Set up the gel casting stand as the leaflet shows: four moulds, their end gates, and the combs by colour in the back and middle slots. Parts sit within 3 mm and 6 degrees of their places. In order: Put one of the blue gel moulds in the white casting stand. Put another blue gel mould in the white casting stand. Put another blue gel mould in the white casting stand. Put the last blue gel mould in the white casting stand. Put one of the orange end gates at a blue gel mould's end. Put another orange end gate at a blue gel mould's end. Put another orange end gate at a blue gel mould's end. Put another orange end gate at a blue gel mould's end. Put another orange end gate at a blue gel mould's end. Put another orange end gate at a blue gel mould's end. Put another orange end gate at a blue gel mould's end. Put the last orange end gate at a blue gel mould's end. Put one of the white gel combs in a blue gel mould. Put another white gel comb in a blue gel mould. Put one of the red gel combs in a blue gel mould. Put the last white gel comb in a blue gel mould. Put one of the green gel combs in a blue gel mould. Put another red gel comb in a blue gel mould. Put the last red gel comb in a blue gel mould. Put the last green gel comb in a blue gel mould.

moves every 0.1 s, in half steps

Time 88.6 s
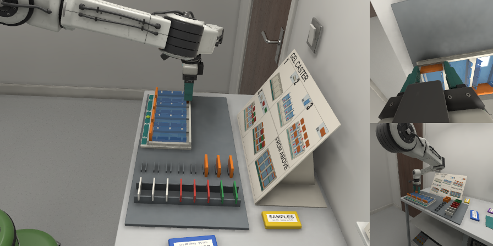C534 R507665531500600500502500400064e499580453

hold
hold
hold
R500474500
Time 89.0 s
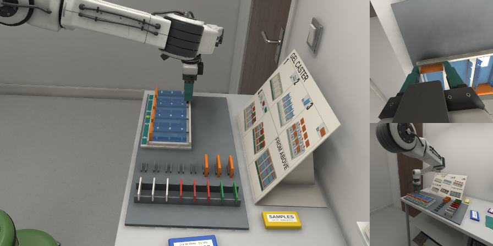C534 R507665531500600500502500400064e499580453

R499452496500500500506
R504458476e506482470
R507480450
R512494421
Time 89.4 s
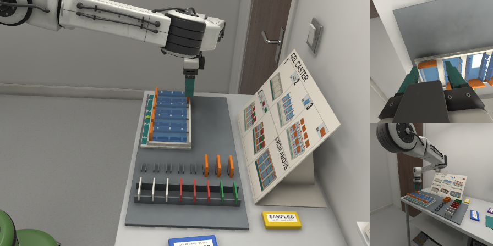C534 R508658528500600500502500400070e500576447

R513498400
R516500390
R516500390
R516498390
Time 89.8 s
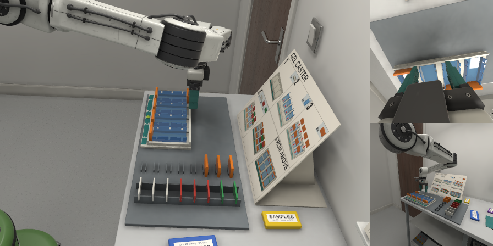C534 R511657508500600500502500400070e499574427

R514500390
R514500390
R516500390e463494410
R516498390
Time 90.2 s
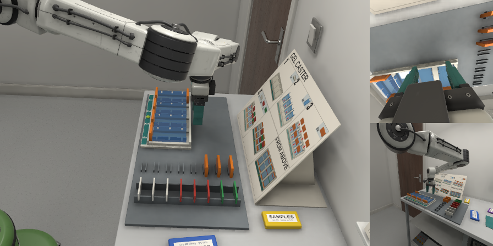C534 R515657482500600500502500400070e493572407

R514498390
R514500390498502500500
R516500390
R515502392
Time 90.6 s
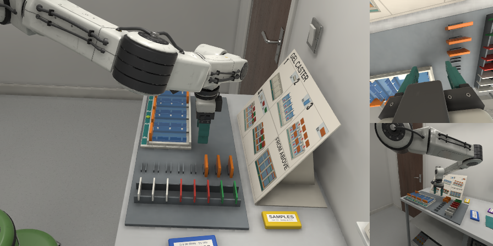C534 R518657459500600500501500400070e484569391

R514508396
R511522418
R508530446
R504522476
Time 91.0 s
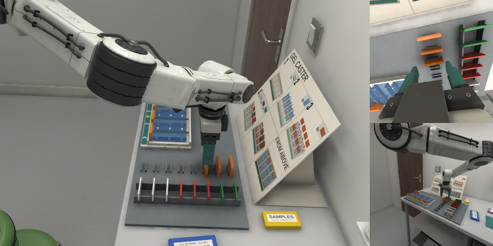C534 R521661442500600500501500400070e476570382

R502508492
hold
hold
hold
R498512500
